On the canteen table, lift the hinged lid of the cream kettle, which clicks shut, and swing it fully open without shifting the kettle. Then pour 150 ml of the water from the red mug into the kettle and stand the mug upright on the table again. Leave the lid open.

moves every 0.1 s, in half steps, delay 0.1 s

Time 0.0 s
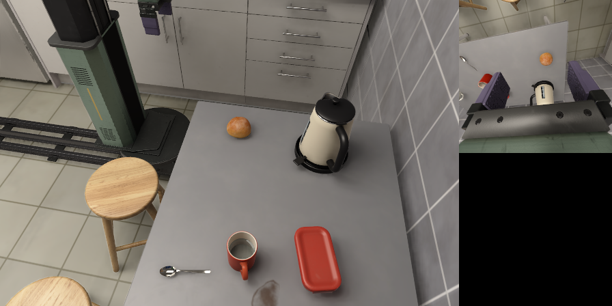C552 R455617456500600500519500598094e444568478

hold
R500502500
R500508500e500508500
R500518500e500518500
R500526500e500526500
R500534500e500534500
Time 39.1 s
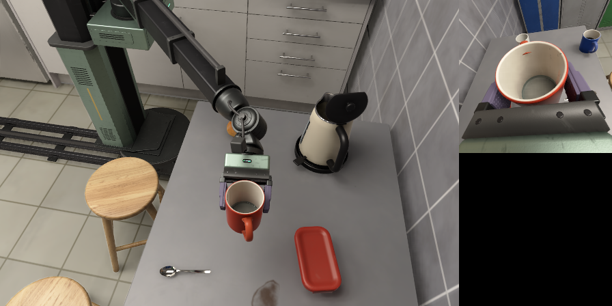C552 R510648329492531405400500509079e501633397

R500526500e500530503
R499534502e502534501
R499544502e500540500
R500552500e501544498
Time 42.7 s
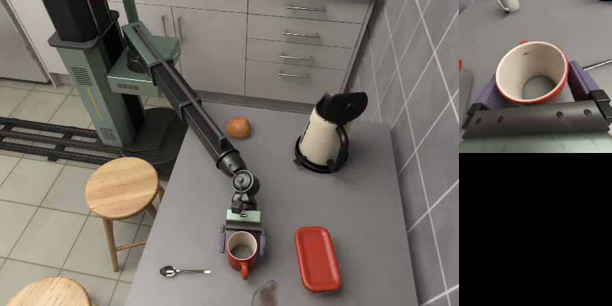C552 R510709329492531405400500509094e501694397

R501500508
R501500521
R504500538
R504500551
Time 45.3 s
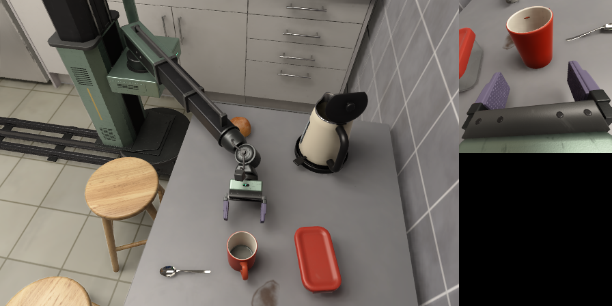C552 R512709354492531405400500509094e502694420

done
